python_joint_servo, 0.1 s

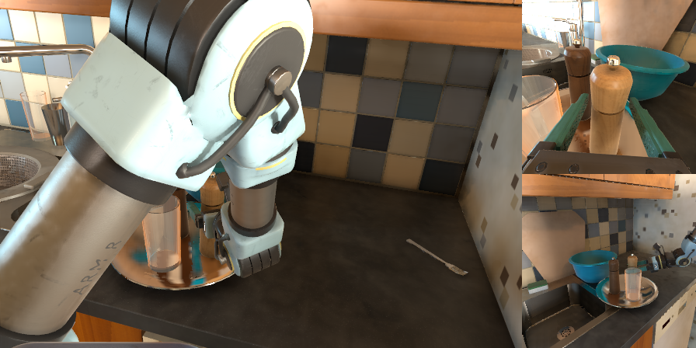R joints 102 32 36 132 109 50 13, 516 -529 106, 95 -15 -26, -15 -99 0, 68. Torso joints 631. Camera -104 -271 504, 77 -46 -44, -49 -87 5
arm.servo_j([1.775, 0.567, 0.628, 2.302, 1.904, 0.869, 0.227])
arm.gripper.move(0.068)
torso.move(0.631)

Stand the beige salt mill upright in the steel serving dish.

arm.servo_j([1.820, 0.475, 0.621, 2.321, 1.799, 0.835, 0.356])
